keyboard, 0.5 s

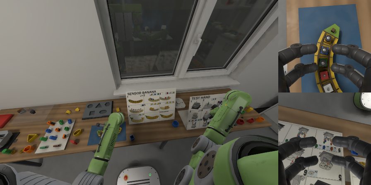R 493 612 299, 0 100 0, -94 0 -35, 23, tips 18 -19 131, 18 19 130, -18 19 130, -18 -19 130. L -273 743 270, -53 85 -1, -2 1 100, 21, tips 19 18 131, 18 -19 130, -18 -19 131, -18 19 131. Base. Camera 801, 0 73 69, 100 0 0

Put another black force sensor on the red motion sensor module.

L> d94 r45 w30 i3 e22 j16 x1 middle 0 1 0
